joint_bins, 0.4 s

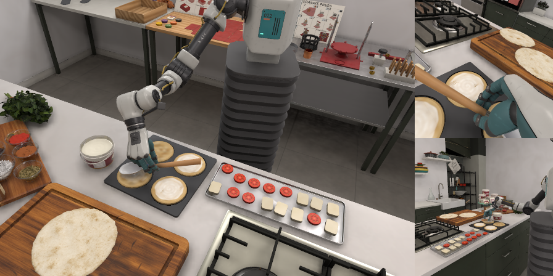R joints 27 30 77 53 -72 -4, 560 -363 52, -3 37 -93, 100 7 0, 11, tips 16 32 124, 25 58 126, 7 58 125, -10 43 56, -22 42 51. Torso joints 449. Base. Camera 1224 -161 758, -77 -4 -64, -10 99 6

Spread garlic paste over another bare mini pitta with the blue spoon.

144 108 114 107 127 127 0 128 128 128 128 128 128 128 128 128 128 128 128 128 128 128 128 128 128 128
